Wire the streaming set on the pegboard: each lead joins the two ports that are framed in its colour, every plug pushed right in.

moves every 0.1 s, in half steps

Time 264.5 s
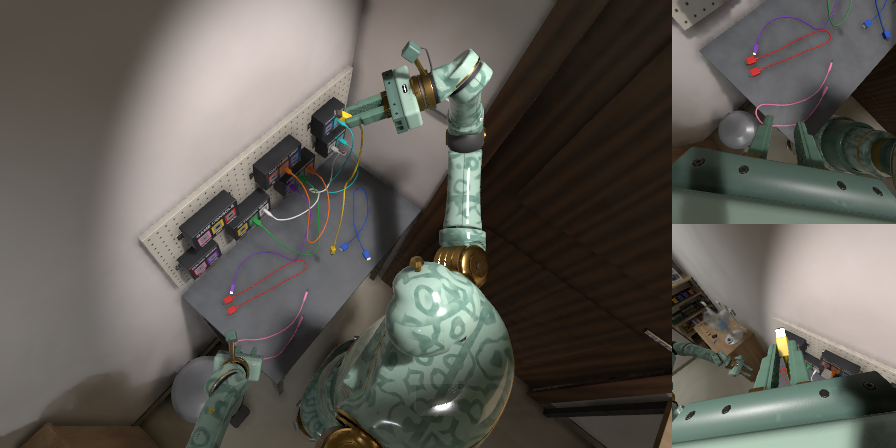C562 R520645380412546487485499599014e600680410 L471779298505587550600500490030e460711202

R471582411502476480500
R467598453505478475500
R463612492507480472500
R461618519508484470500
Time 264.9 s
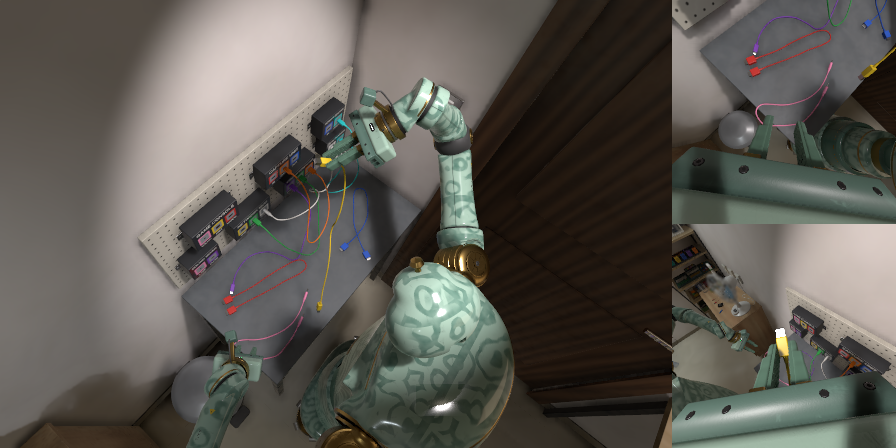C562 R513667373425562476469500595014e594686412 L471779298505587550600500490030e460711202

R462616529509490468500
R468614516510498471500
R475612492511508474500
R490598454509524477500
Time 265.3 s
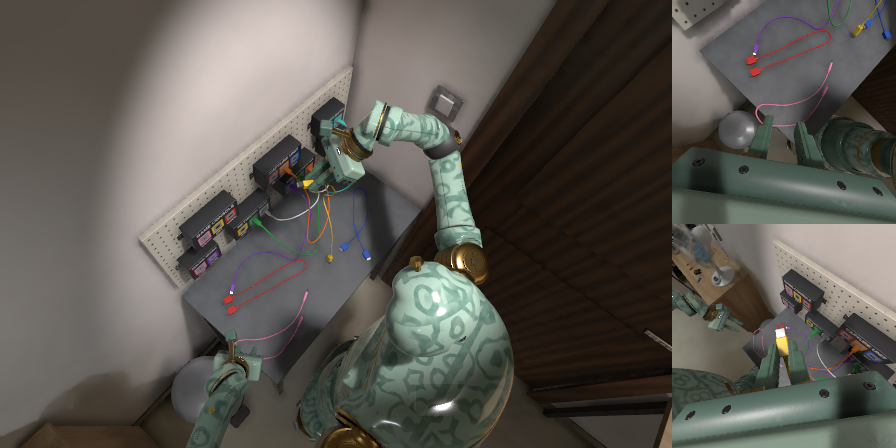C562 R506693373440578482471500596014e589692413 L471779298505587550600500490030e460711202

R502582422505536480500
R506570406502540485500
R508566403500542488500
R507570409500544488500
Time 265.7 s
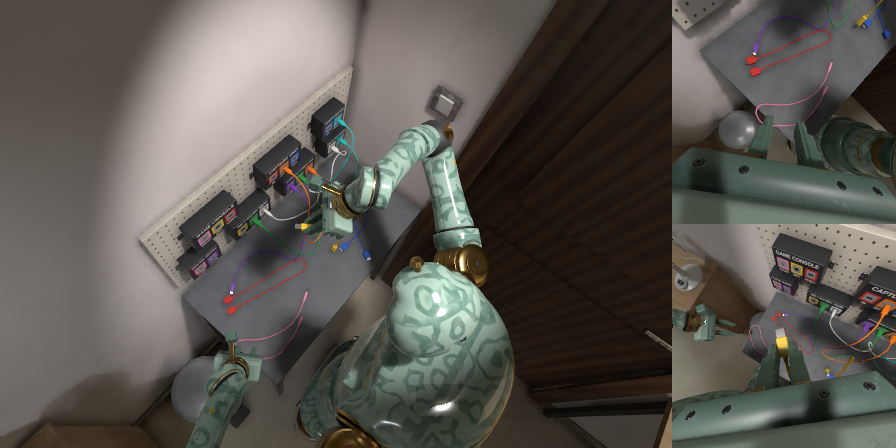C562 R507707356445584499498500600014e580683409 L471779298505587550600500490030e460711202

R501578419499544490500
R481590457499540495500
R463600499498538496500
R453600533498532499500e452552502
